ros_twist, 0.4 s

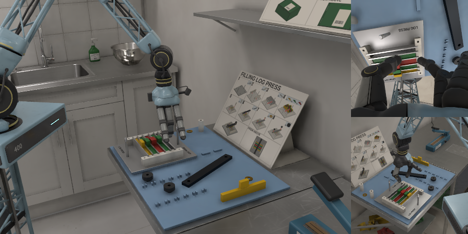R 535 335 930, 4 -4 -100, 46 -89 5, 41, tips 0 -33 176, 30 124 158, 0 31 178, -30 121 161. Camera 897 -880 1489, -24 90 -37, 97 24 -4

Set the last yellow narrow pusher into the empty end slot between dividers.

twist: {linear: {x: 0.163, y: -0.113, z: 0.008}, angular: {x: 0.01, y: 0.01, z: -0.72}}
gripper: {position: 0.041}
thumb: {thumb_x: 0.000, thumb_y: 0.000, thumb_z: 0.000}
index: {index_x: 0.000, index_y: 0.000, index_z: 0.000}
middle: {middle_x: 0.000, middle_y: 0.000, middle_z: 0.000}
ring: {ring_x: 0.000, ring_y: 0.004, ring_z: -0.004}
